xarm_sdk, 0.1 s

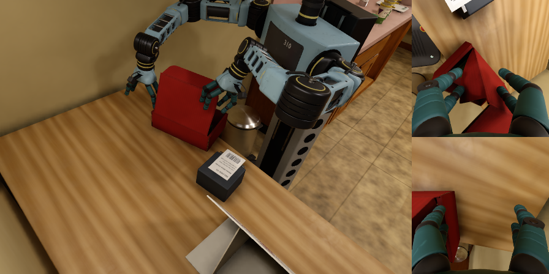R 548 -190 873, 9 0 -100, 66 -75 6, 112, tips 19 -67 130, 19 66 131, -19 67 131, -19 -69 130. L 351 30 967, 40 -10 -91, 92 2 40, 61, tips 19 38 131, 19 -38 131, -19 -38 132, -19 39 131. Base. Camera 714 689 1541, -34 -63 -70, -92 37 11
right.set_servo_cartesian([548.2, -189.6, 872.7, 176.3, -3.9, 41.5])
right.set_gripper_position(850)
right.move_thumb(18.6, -66.8, 130.5)
right.move_index(18.6, 65.8, 131.2)
right.move_middle(-18.6, 66.5, 131.3)
right.move_ring(-18.6, -68.5, 129.5)
left.set_servo_cartesian([351.3, 29.9, 967.2, 156.3, 5.5, 89.0])
left.set_gripper_position(461)
left.move_thumb(18.7, 38.3, 130.9)
left.move_index(18.6, -38.5, 131.3)
left.move_middle(-18.6, -37.8, 131.8)
left.move_ring(-18.6, 38.7, 131.0)
base.move(0.0, 0.0, 0.0)

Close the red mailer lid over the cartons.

right.set_servo_cartesian([549.0, -190.4, 866.0, 174.6, -4.0, 41.5])
right.set_gripper_position(846)
right.move_thumb(18.6, -65.9, 130.6)
right.move_index(18.6, 65.7, 131.4)
right.move_middle(-18.6, 66.5, 131.4)
right.move_ring(-18.6, -59.5, 133.5)
left.set_servo_cartesian([346.8, 26.1, 960.0, 153.9, 1.6, 91.3])
left.set_gripper_position(460)
left.move_thumb(18.7, 38.1, 130.9)
left.move_index(18.6, -38.2, 131.2)
left.move_middle(-18.6, -37.8, 130.8)
left.move_ring(-18.6, 37.7, 131.0)
base.move(0.0, -0.1, 0.0)
